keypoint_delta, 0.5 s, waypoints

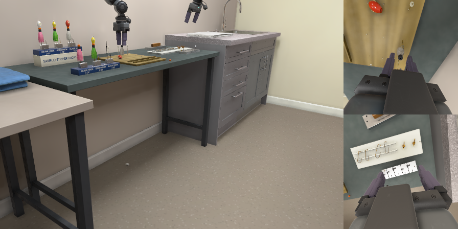R 140 57 2113, -27 94 21, 61 0 80, 94. L -306 192 1756, -1 100 -1, -83 0 56, 34. Base. Camera 1099, 1 35 94, 100 -3 0

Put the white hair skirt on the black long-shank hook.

R500500500 L500513500500499500500499500 B500500500
